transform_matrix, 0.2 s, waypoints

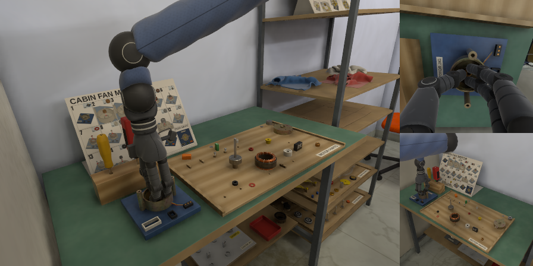R 721 80 52, -4 0 -100, -100 -4 4, 0, tips 0 -12 176, 15 9 177, -15 7 177. Base. Camera 193 267 445, 78 -50 -39, -56 -82 -7
matrix: 0.037 -0.998 -0.044 0.721 -0.999 -0.037 -0.004 0.080 0.002 0.044 -0.999 0.052; gripper: 0.000; thumb: 0.000 -0.012 0.176; index: 0.015 0.009 0.177; middle: -0.015 0.007 0.177
base: 0.000 0.000 0.000

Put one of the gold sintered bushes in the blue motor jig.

matrix: 0.035 -0.999 -0.036 0.721 -0.999 -0.036 0.000 0.080 -0.002 0.036 -0.999 0.056; gripper: 0.002; thumb: 0.000 -0.014 0.176; index: 0.015 0.013 0.178; middle: -0.015 0.013 0.177
